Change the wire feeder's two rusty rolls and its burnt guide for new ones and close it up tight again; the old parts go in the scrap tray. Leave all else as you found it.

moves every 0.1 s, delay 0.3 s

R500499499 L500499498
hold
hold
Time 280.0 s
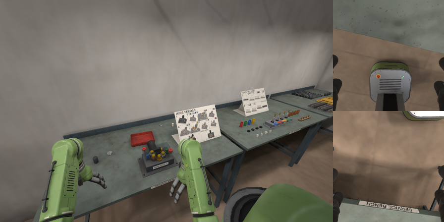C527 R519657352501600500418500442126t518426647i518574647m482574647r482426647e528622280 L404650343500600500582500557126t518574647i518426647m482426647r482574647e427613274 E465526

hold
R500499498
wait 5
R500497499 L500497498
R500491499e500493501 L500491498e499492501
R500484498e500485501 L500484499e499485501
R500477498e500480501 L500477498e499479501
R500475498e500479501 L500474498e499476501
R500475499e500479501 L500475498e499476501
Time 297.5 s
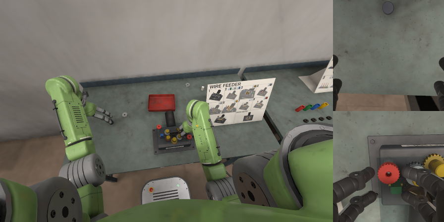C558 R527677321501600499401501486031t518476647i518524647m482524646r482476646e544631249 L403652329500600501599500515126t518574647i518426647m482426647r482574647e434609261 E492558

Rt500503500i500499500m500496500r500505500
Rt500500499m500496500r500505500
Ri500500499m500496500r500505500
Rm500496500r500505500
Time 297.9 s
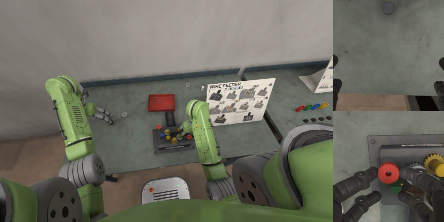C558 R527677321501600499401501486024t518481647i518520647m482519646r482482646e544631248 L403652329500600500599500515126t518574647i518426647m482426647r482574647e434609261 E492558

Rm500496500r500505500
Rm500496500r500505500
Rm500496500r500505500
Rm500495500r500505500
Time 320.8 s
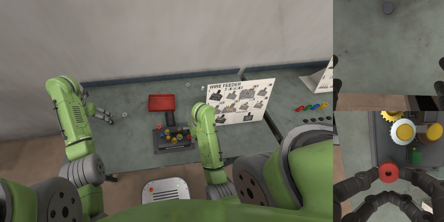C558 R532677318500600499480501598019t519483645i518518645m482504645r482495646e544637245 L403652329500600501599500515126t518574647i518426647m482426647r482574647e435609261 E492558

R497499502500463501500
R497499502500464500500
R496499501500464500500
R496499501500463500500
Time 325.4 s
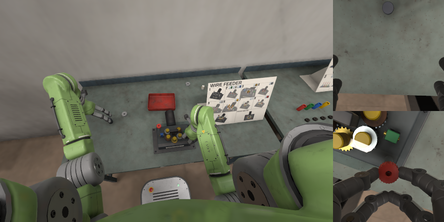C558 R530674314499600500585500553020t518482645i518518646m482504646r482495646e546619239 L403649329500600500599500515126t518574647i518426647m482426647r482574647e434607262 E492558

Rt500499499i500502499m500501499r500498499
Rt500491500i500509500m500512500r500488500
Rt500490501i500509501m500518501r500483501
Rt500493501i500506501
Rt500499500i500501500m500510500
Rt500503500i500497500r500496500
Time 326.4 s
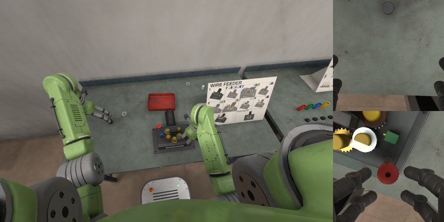C558 R530674314499600500585501553040t518472646i518528646m482525646r482475647e546619239 L403649329500600501599500515126t518574647i518426647m482426647r482574647e434607261 E492558

R497499498500529500500
R496499499500535500500
R495500498500537500500
R495499499500536500500
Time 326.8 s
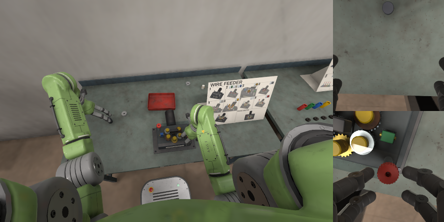C558 R529672313499600500593501537035t518474646i518526646m482526647r482474647e546620239 L403648329500600501599500515126t518574647i518426647m482426647r482574647e434606261 E492558

R495500500500536500500
R495500500500537500500
R495500501500537500500
R496500502500536500500
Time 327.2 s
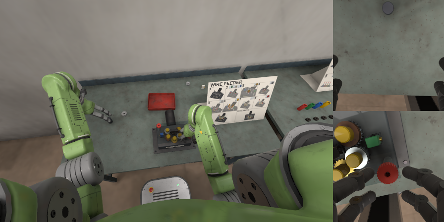C558 R527672313500600501599500485035t518474646i518526646m482526647r482474647e546623240 L403648329500600501599500515126t518574647i518426647m482426647r482574647e434606261 E492558

R496500502500536500500
R497500502500536500500
R498499503500536500500
R498499504500537500500
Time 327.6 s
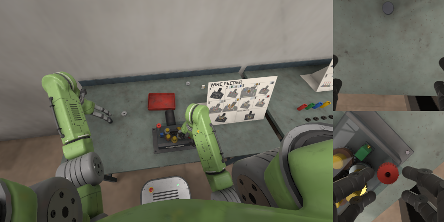C558 R525672314500600501576500435035t518474646i518526646m482526647r482474647e546626242 L403648329500600501599500515126t518574647i518426647m482426647r482574647e434606261 E492558

R499500505500536500500
R500500505500536500500
R500500505500536500500
R501500505500536500500
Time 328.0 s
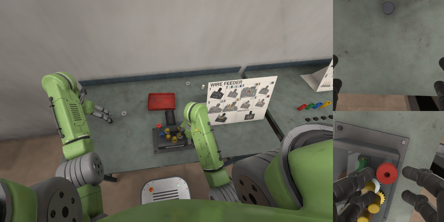C558 R524672316501600501531500405035t518474646i518526646m482526647r482474647e545629245 L403648329500600501599500515126t518574647i518426647m482426647r482574647e434606261 E492558

R502499505500537500500e498502505
R503499505501537500500
R503500504501536500500e499499503
R504500503500536500500 L501499499
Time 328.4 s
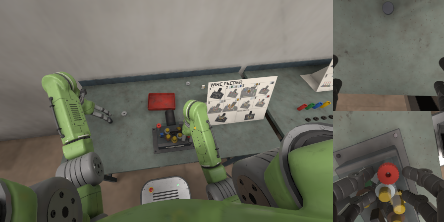C558 R524673318501600500477500403035t518474646i518526646m482526647r482474647e544632248 L403648329500600501599500515126t518574647i518426647m482426647r482574647e434606261 E492558

R504500502500536500500e499498503
R504500502500536500500
R505500502500537500500
R505500502500537500500e500500501
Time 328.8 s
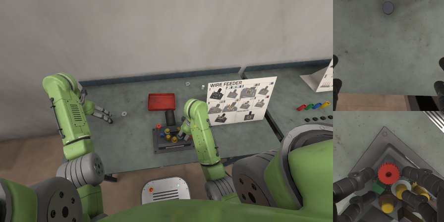C558 R525674320501600500429501430035t518474646i518526646m482526647r482474647e544634249 L403649329500600500599500515126t518574647i518426647m482426647r482574647e434607261 E492558

R506500500500536500500
R507499499500536500500e500499499
R506499498500537500500
R505499498501536500500e500499497
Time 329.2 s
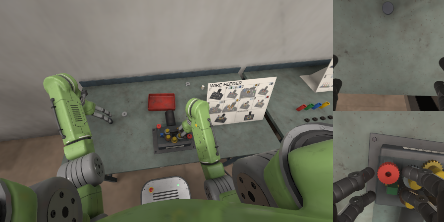C558 R527675321501600499403501477035t518474646i518526646m482526647r482474647e544635250 L403650329500600500599500515126t518574647i518426647m482426647r482574647e434608261 E492558

R505500497501536500500
R505500496500536500500e500499497
R505500496500536500500 Le499503501
R505500495500537500500e500498496
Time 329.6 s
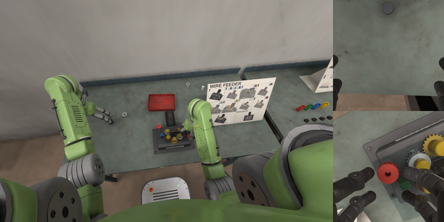C558 R529676321500600499405501532035t518474646i518526646m482526647r482474647e544636249 L403651329500600500599500515126t518574647i518426647m482426647r482574647e434608261 E492558

R504500495500537500500
R503499494500536500500
R503500493500536500500e501500495
R503499494500532500500
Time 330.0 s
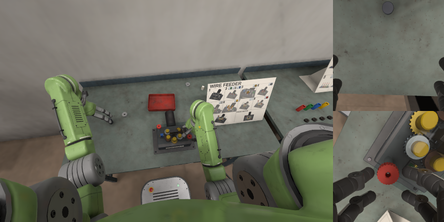C558 R531676320500600499436501577035t518474646i518526646m482526647r482474647e544636247 L403651329500600500599500515126t518574647i518426647m482426647r482574647e434609261 E492558

R501499496500525500500
R500500497500516500500e500498498
R500499498500507500500
R501499499
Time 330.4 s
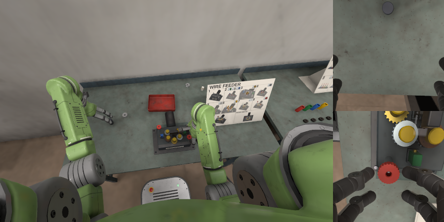C558 R532677318499600499483501599035t518474646i518526646m482526647r482474647e544638245 L403653329500600500599500515126t518574647i518426647m482426647r482574647e435610261 E492558

hold
hold
R500498499t500504500i500496500m500495500r500506500 L500497499
hold
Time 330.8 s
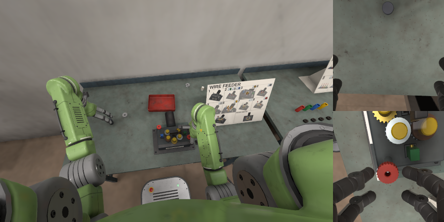C558 R532677317499600499497501600035t518474646i518526646m482526647r482474647e544637245 L403653329500600500599500515126t518574647i518426647m482426647r482574647e435610261 E492558

R499499498t500504501i500496501m500495500
Rt500504501i500496501m500495500r500506500
Rt500504500i500495500m500495500r500506500
Rt500506500i500494500m500495500r500506500
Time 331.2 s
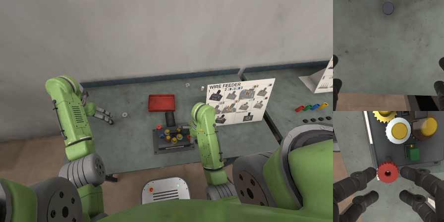C558 R532677317499600499497501600029t518478646i518523646m482522647r482479647e544637245 L403652329500600501599500515126t518574647i518426647m482426647r482574647e434609261 E492558

Rt500501500i500499500m500495500r500506500
Ri500499499m500495500r500506500
Rm500495500r500506500
R501500500t500501499m500495500r500506500
